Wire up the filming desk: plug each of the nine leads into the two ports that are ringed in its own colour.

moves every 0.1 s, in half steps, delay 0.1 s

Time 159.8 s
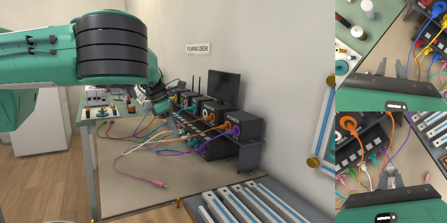C517 R508570420542591500500500400020e478500328 L450564522529590532576499435027e367496567

R546472587501462499500 L410528485501462501500
R544474585501464499500 L405536483500462500500
R547480577500468497500 L405546483500464500500e490524504
R550486560501478499500 L410558482501466501500e499526504
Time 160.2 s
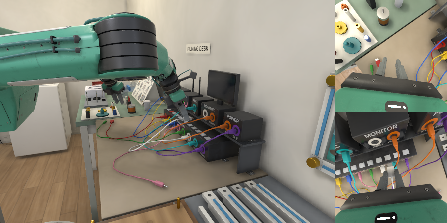C517 R519565440540591512527500404020e481499341 L430571520518590539591499459027e363500569

R551494540501488499500 L415566479500470503500e504534501
R544498522e501506524 L425570481499472501500e504540501
R531500509e503506525 L441566485500476500500
R514498503500500500500 L466556491500482500500
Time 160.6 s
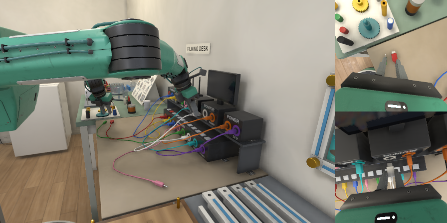C517 R529564448540590515535500406020e482499350 L413586516509590542598499481027e363507570

L486540494500488500500
L496518499500494500500
hold
hold
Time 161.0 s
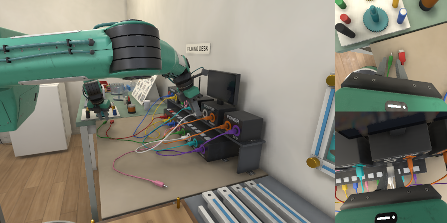C517 R530564448540591515535500407020e482500351 L410593515506590543599499488027e365513569

hold
hold
R500498497 L500498497
R500498494 L501498496
hold
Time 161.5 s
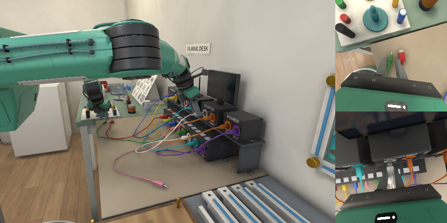C517 R530564448540591515535500406020e482500351 L410593515506590543599499488027e365513569

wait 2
R499498499
R501500499 L496502499
R506502500 L494506500500502500500
R507500501 L494510500
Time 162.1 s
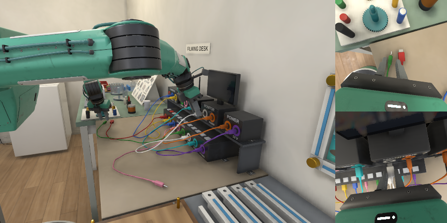C517 R531564448540591515535500406020e482500351 L410594515506590543599499488027e365513569

R507498501 L494510500499502501500
R507498501 L497510500
R510498502 L499510499
R511498503500500500500 L500510497
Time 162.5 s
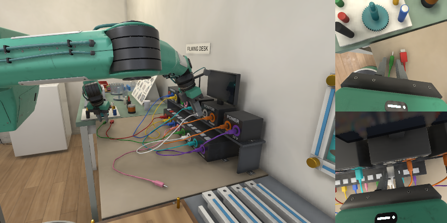C517 R532564449540591515535500406020e482500352 L409596516506591542599500487027e364514569

R514498503 L499510499
R516500504 L499508499
R518500504 L500508500
R521500504
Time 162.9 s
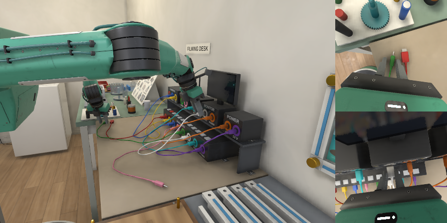C517 R533564449538591514535500406020e482501354 L409598515506591542599500487027e365515569

R520500506
R524500507
R530500507
R534500509
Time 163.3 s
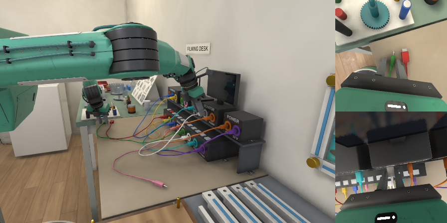C517 R534564449537592514536500407020e482501355 L409599515506591542599500487026e365515569

R504502501501500499500
R504500501503500494500 L504502501
hold
hold
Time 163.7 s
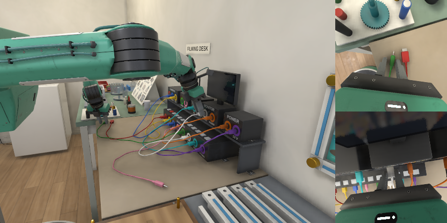C517 R534564449538592514535500406020e482501355 L409599515505591542599500487026e365515569

R506500503
hold
R506500503501500496500
R504498501
hold
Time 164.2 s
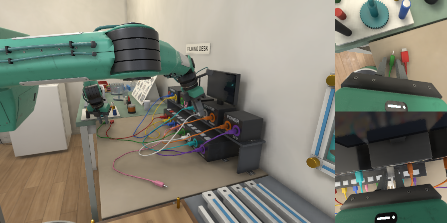C517 R534564449538591514535500407020e482501354 L409599515506591541599500487026e365515569

R503498500
hold
hold
R499498499500500500500
hold
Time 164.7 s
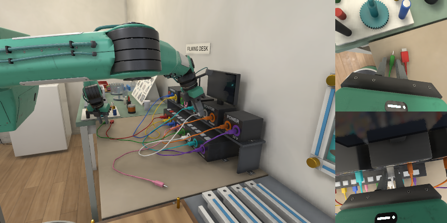C517 R534564449539591514535500407020e482501354 L409599515506591541599500487026e365515569

hold
hold
R499498499500500500510 L499500501501500499474
R499498499500500500507
hold
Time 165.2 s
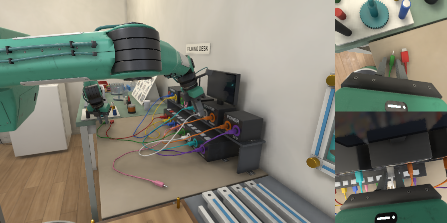C517 R534564449538591514536499407029e482500354 L409599515506591542599500487019e364515569

hold
R499496499 L501498499
R492482494503502497500 L503482500500504500500
R480466488503506497500 L509462497500512500500
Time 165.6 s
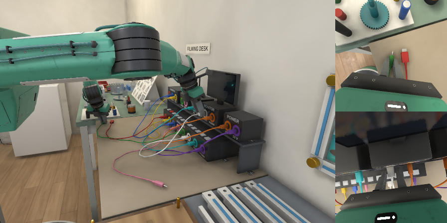C517 R534564449539591514535500406027e482500353 L409598516506591542599500486012e364515569

R454466473501510499500 L533446490500520500500
R428480455500512500500 L562442486500526500500
R419498440500512500500 L586446485500530500500
R416512434500514500500 L598452483501530499500e554466481
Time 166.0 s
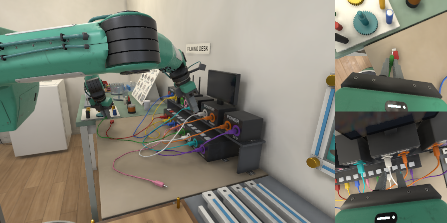C517 R525558444541590512529500404027e481496346 L417589514511591540596500473012e366510569

R423518424500520500500 L602456481501530499500e557468478
R432520413501526501500 L602456481500532500500e551470478
R447518406500532503500 L601458483499532499500e547474476
R464520403499536501500 L601460483500532497500e545476478
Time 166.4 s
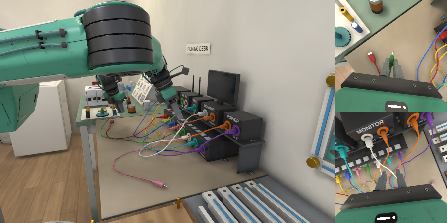C517 R509562428543590507515501401027e479496332 L439579511520591537587501451012e377503565

R477522405500538500500 L601464480500532500500
R481526404500538500500 L602468478500532500500
R481534404499538501500 L603470477499534499500
R476542406497536500500 L602472476500534497500
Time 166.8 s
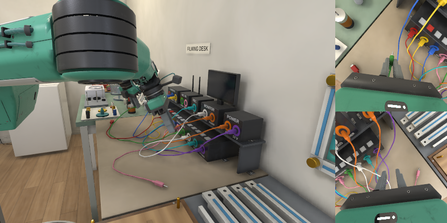C517 R503566407543590495487501401027e475498318 L461572507528591531573501432012e388498559

R468556413499532499500 L602474476500536497500
R464566423500528500500 L602476473499536499500
R465574436500526500500 L602478476500534500500
R471574447500522500500 L599480478500532500500
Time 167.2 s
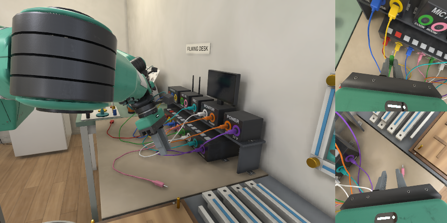C517 R497578388540590485463501407027e470504307 L484566501535591522553500415012e398497552

R479564467500518500500e499526496 L588486490499524499500
R489548486500512500500 L574492504500514497500e533502468
R494524497499506499500 L555498513501506499500e529502472
L539496515
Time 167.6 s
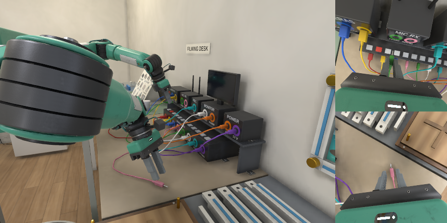C517 R493593380538590479451501413027e469510304 L504564498539591515536500407012e407497544

L517500509
L504500504
hold
R499498501
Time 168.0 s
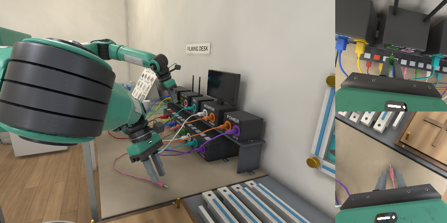C517 R493594380538590479450501413027e469511305 L510564500539591515536500407012e410498541

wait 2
R497498503 L496498501
L494498503
R497498503 L494498503
hold
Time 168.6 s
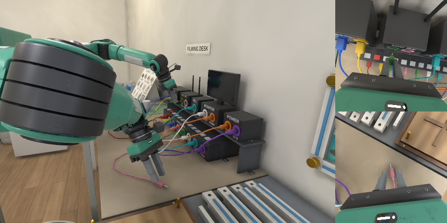C517 R493594381538590479450500413027e469511305 L510564500539591515536500407012e410498542

hold
hold
L499498501499502499500
R497500500500500503500 L500500503499504499500
R497504500500498503500 L504500504
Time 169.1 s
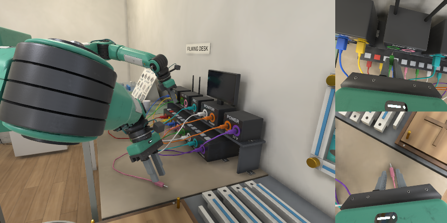C517 R493594381538590479450500413027e469511305 L510564501539591515535500406012e409498542

R497506500501496501500 L507498504
R496508499501496501500 L508498503
R496508499 L507498504
R497510500 L506498503
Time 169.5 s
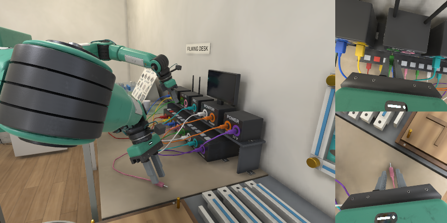C517 R492595381537591480452500412027e469511305 L512564501540591514534500406012e410498542

R499510501 L507498504
R499510501 L507500504
R499508501 L508500506
R499508501 L511500506
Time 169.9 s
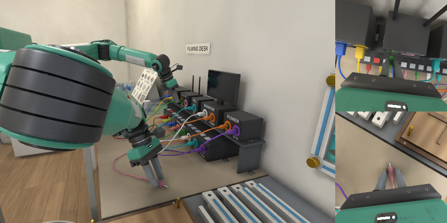C517 R492598380537591480452500412027e469513305 L513564502539591514534500406012e411499541

R500508500 L513500507
L515500507
L518500510
L521500510
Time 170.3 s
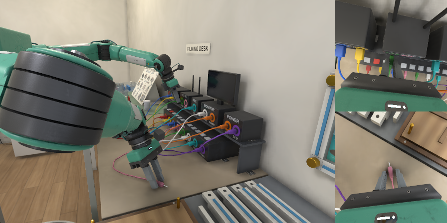C517 R492599380537591480452500412027e469513306 L514564502538591514534500406012e412499540

L523500512
L523500512
L527500513
L532500516
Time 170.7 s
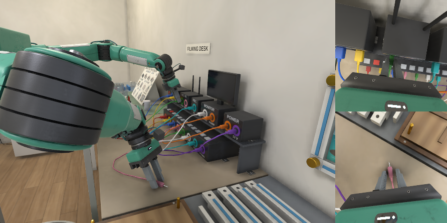C517 R492599380537591480452500412027e469513306 L515564503538592513534500406012e413500539

L503502503500500500500
L503502503500500494500
hold
hold
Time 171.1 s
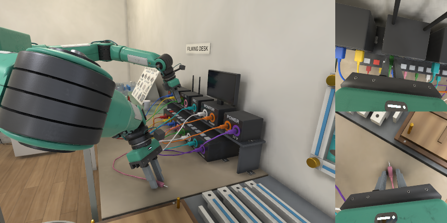C517 R492599381536591480452500412027e469513306 L515564503538592513534500406012e413499539

hold
hold
L504500501501500496500
hold
hold
